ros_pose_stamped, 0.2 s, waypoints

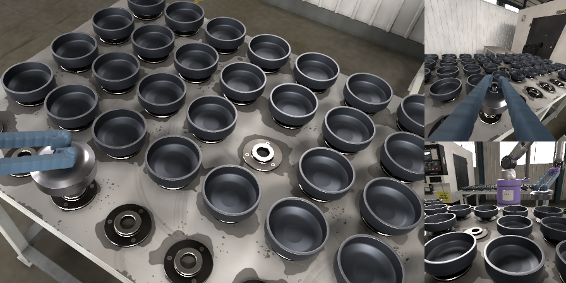R 549 262 996, 80 -48 -36, -51 -86 1, 25. Camera 235 -275 1706, 57 29 -77, 52 -85 7
pose: {position: {x: 0.5485, y: 0.2624, z: 0.9959}, orientation: {x: 0.796, y: -0.218, z: 0.544, w: 0.153}}
gripper: {position: 0.0248}

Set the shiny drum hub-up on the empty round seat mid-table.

pose: {position: {x: 0.5477, y: 0.2629, z: 1.0046}, orientation: {x: 0.796, y: -0.219, z: 0.543, w: 0.152}}
gripper: {position: 0.0000}
